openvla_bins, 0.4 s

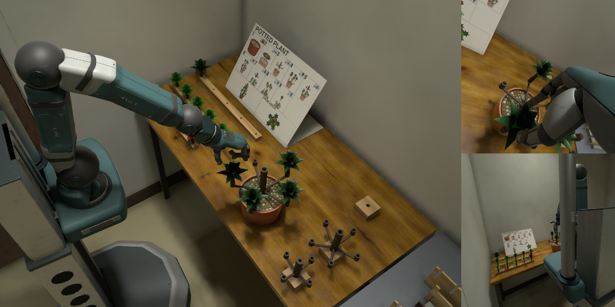R 6 17 1241, 2 63 78, 99 -13 8, 41, tips 15 9 124, 15 85 125, 6 44 74. Base. Camera 1976, 0 -64 -77

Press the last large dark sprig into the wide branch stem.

117 82 155 130 108 105 110 128 128 128 128 128 128 128 128 128 128 128 128
